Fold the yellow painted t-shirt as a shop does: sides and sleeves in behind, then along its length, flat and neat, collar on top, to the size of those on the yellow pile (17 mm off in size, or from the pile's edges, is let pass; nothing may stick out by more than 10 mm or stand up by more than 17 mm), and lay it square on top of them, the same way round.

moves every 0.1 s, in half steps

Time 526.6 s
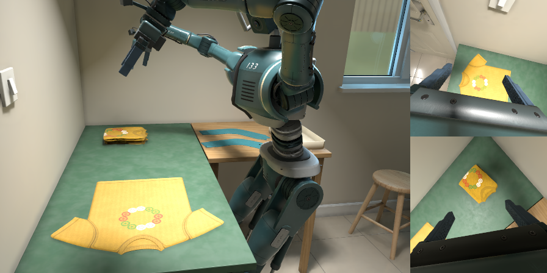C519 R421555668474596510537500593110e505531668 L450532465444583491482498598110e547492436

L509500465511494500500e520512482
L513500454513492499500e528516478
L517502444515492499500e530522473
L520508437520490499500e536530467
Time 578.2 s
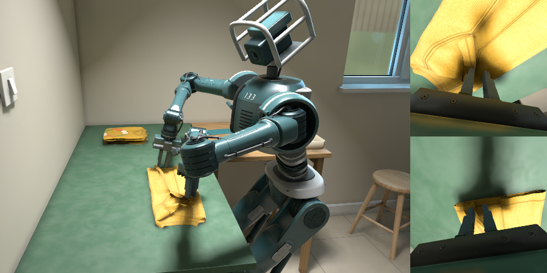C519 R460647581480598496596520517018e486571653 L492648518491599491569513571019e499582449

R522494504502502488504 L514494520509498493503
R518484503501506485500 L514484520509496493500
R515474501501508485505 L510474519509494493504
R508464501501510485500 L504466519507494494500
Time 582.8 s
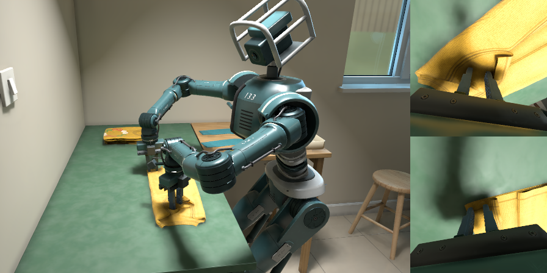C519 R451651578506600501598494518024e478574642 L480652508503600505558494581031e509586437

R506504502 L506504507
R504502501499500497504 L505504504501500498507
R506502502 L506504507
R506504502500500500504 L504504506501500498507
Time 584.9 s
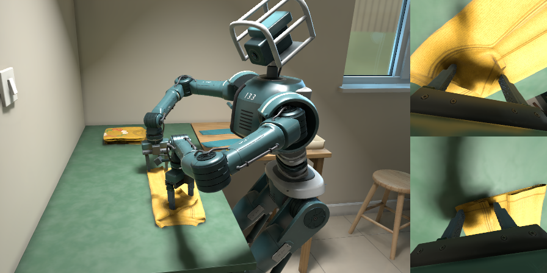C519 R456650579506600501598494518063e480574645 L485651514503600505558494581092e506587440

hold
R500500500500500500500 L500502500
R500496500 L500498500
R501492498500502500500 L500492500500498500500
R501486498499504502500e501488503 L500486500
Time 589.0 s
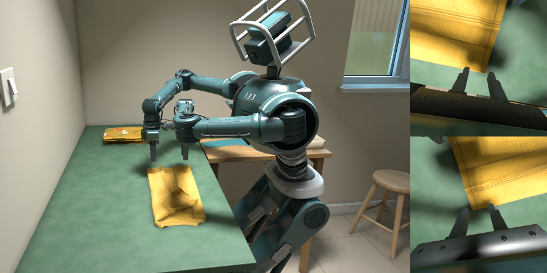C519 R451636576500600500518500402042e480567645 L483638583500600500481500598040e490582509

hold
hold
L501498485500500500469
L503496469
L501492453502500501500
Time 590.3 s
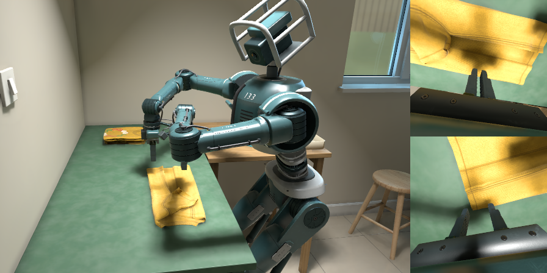C519 R451636576500600500518500402042e480567645 L484635545498600502481498598008e490581468

L494502408
L494506410502500501500e539492410
L494508414502500501500
R500500500 L496508426
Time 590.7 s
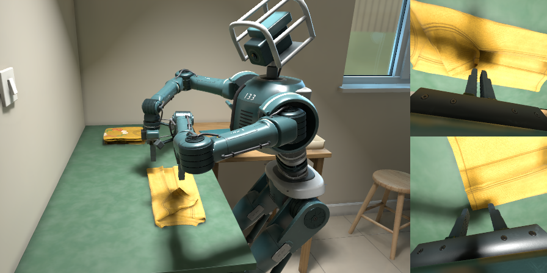C519 R451636576500600500518500402042e480567645 L483636525498600504481495598008e498580449

L498512439
L499522457500500500500
L502534473
L503540486
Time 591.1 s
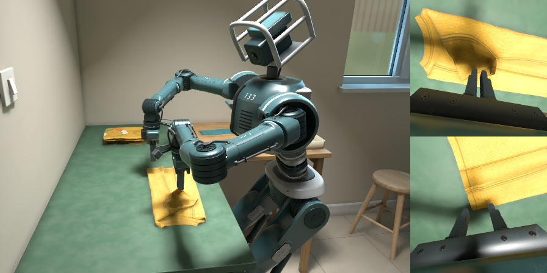C519 R451636576500600500518500402042e480567645 L483640515499600505481495598008e505582440

L500542494500500500500
L499540497
L500534500
L499528502
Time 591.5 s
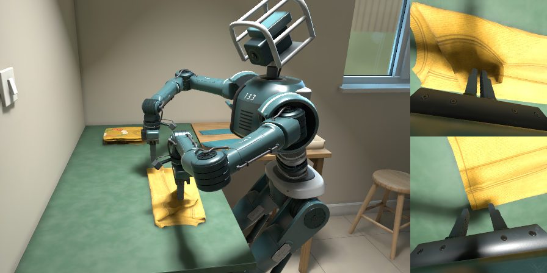C519 R451636576500600500518500402042e480567645 L483649514499600505481495598008e506587440

L500522500
L500516500
L500512500
hold
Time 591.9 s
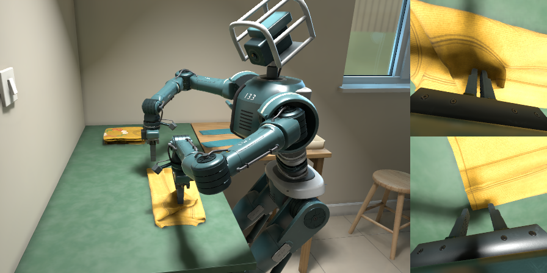C519 R451636576500600500518500402042e480567645 L483652514499600505482495598008e506589441

hold
L499506502
L500504506500500500508
L498504510
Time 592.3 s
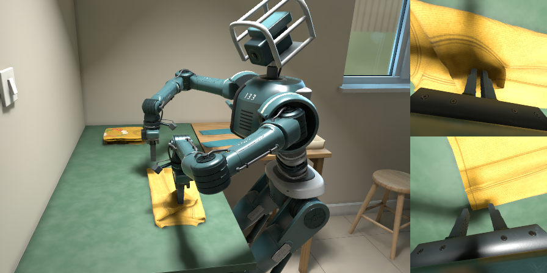C519 R451636576500600500518500402042e480567645 L483652515498600505482495598014e506589441

L498504510500500500513
L499504508
L499506508500500500508
L498504510
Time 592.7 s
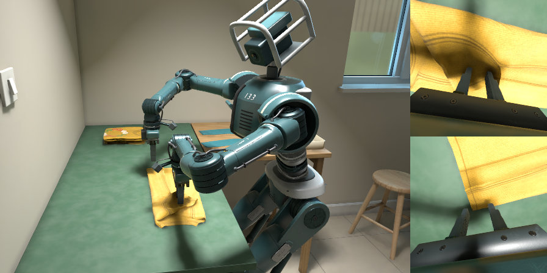C519 R451636576500600500518500402042e480567645 L483652517498600505482495598031e505589443

L499504508501500498509
L499504508
L499506508500500500508
L498504510
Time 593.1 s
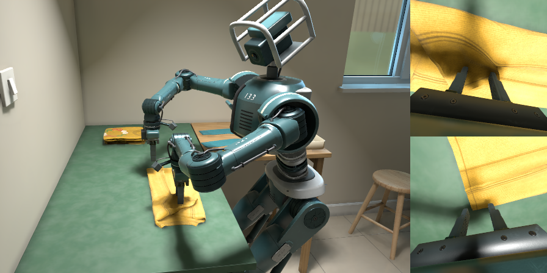C519 R451636576500600500518500402042e480567645 L482652519498600504482495598046e503589444

L499504508500500500508
L498504510
L499504508502500501508
L498504510
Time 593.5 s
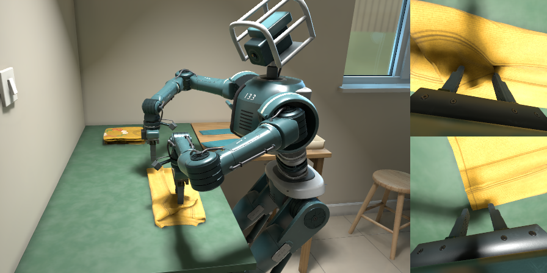C519 R451636576500600500518500402042e480567645 L482652521498600505482495598061e502589446

L499506508501500498508
L498504510
L499504508502500501508
L498504510
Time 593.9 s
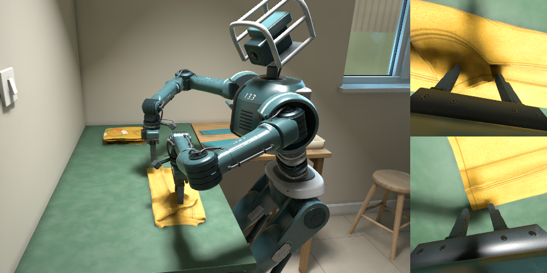C519 R451636576500600500518500402042e480567645 L481652523498600505482495598077e501590448

L499504508502500501508
L498504510
L499506508501498498508e495496507
hold
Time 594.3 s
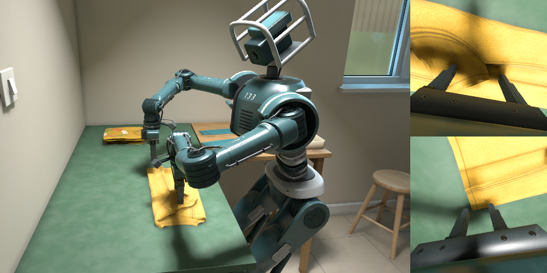C519 R451636576500600500518500402042e480567645 L481652525499600504481496598092e500589450

L501506503502500501500
L502504501
hold
hold
L502498501
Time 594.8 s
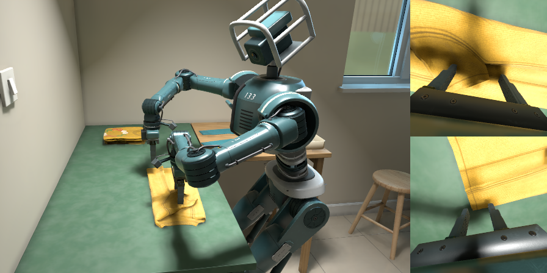C519 R451636576500600500518500402042e480567645 L481652525498600504482496598092e500589450

L502490501501500498500
L500480500
L499472502498500499500
L502466501
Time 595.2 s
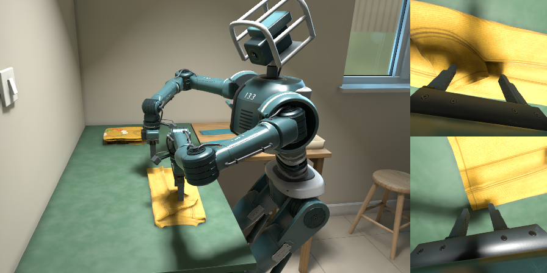C519 R451636576500600500518500402042e480567645 L481648524499600503481496598092e499587450

L502462505496500500497
R500502500 L502464511
L504468523498500499488
L506470545498500499500
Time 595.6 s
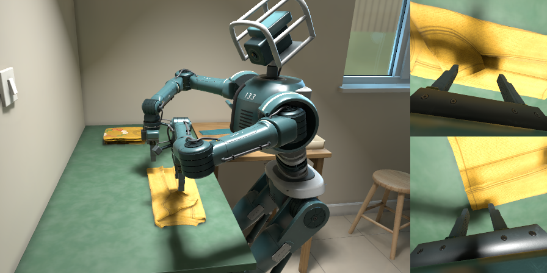C519 R451636576500600500518500402042e480567645 L482640527499600501482498598080e497584453

R500502500 L507474565498500499484
L508478580
R500502500 L506482586498500499488
R500502500 L506490586e475494587
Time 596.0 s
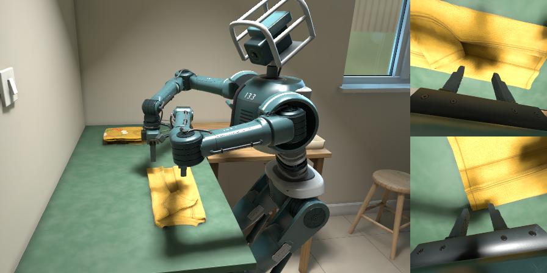C519 R451637576500600500518500402042e480567645 L483635543500600500481500598056e490582469

R500504500 L504498585500500500492e482494581
L502504589e488498583
R500502500 L501506592502500501494
R500504500 L500508594
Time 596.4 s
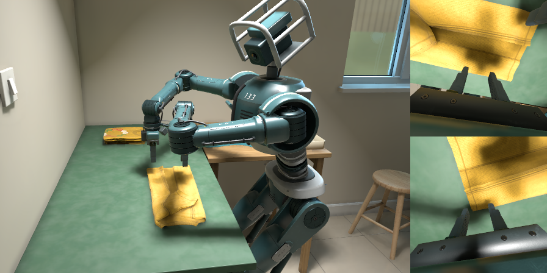C519 R451637576500600500518500402042e480567645 L484635563500600500481500598042e487582488

R501506498 L498510589
R501508498 L497514574
R501510498 L499516559
R500514500 L500520540
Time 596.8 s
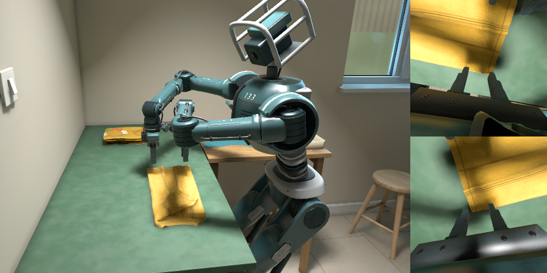C519 R451639576500600500518500402042e479568644 L483638579500600500481500598042e489583504

R502516501 L498526527500500500497
R503518499 L496532516
R501518498 L499534508
R500520500 L499534502
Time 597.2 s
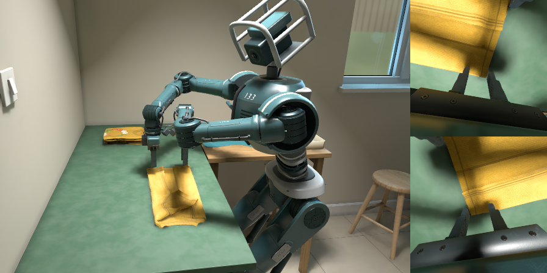C519 R452643576500600500518500402042e479570644 L483645583500600499481500598039e490586509

R500522500e497504497 L500530500
R500524500e496504494 L500528500
R500524500 L500524500
R502524501 L500520500
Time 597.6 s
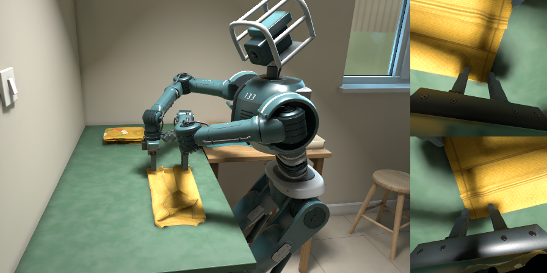C519 R452648576500600500518500402042e478571643 L483651583500600500481500598039e491589509

R500520500 L500516500
R500514500 L500512500
R500510500500500500497 L500508500
hold
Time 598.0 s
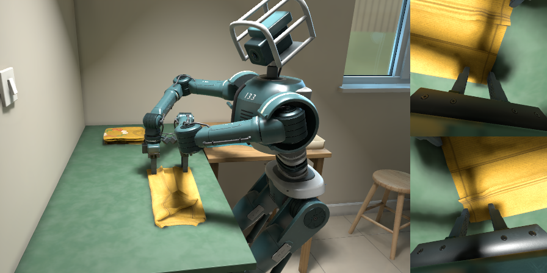C519 R452651576500600500518500402040e478573642 L483653583499600500481500598039e491590509

R500506500500500500490
L498508499
R499506502500500500509
hold
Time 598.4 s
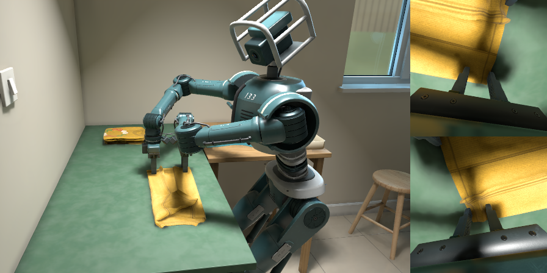C519 R452651576499600500518500402034e478573642 L483653583499600500482500598039e492590509

hold
hold
hold
R501504503500500500494 L500508500500500500495
hold
